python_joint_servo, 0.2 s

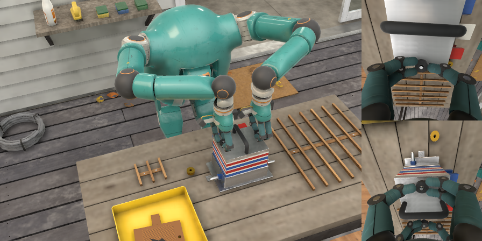R joints 127 48 -78 82 -76 95 63, 557 -63 158, 1 0 -100, -100 1 -1, 17, tips 0 -19 130, 12 15 130, -12 16 130. L joints 135 48 -91 81 -67 88 -121, 557 62 159, 0 0 -100, -100 0 0, 17, tips 0 19 129, 12 -15 130, -12 -15 131. Torso joints 370. Base. Camera 1437 -438 1146, -71 19 -68, 31 95 -5
right.servo_j([2.220, 0.834, -1.357, 1.424, -1.332, 1.652, 1.097])
right.gripper.move(0.017)
right.move_thumb(0.000, -0.019, 0.130)
right.move_index(0.012, 0.015, 0.130)
right.move_middle(-0.012, 0.016, 0.130)
left.servo_j([2.359, 0.840, -1.585, 1.408, -1.178, 1.531, -2.107])
left.gripper.move(0.017)
left.move_thumb(0.000, 0.019, 0.129)
left.move_index(0.012, -0.015, 0.130)
left.move_middle(-0.012, -0.015, 0.131)
torso.move(0.370)
base.move(0.000, 0.000, 0.000)

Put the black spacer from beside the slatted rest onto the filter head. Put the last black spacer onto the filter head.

right.servo_j([2.203, 0.835, -1.363, 1.439, -1.344, 1.634, 1.104])
right.gripper.move(0.016)
right.move_thumb(0.000, -0.019, 0.129)
left.servo_j([2.342, 0.841, -1.588, 1.422, -1.190, 1.513, -2.099])
left.gripper.move(0.016)
